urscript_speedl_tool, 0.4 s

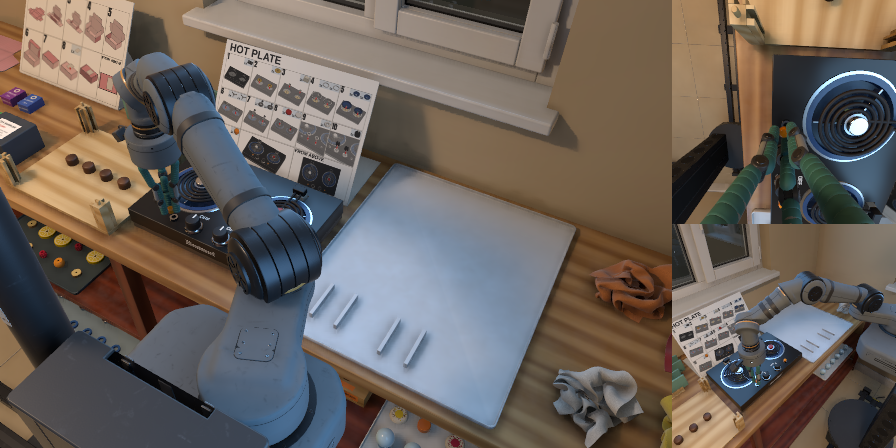R -355 879 945, 0 100 -1, -26 1 96, 14. Base. Camera 982, 0 70 71, 100 -1 0

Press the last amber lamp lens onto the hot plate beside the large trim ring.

speedl(in_tool([0.003, 0.002, 0.020, 0.00, 0.00, 0.00]), a=5)
rq_move(241)
set_base([0.000, 0.000, 0.000])
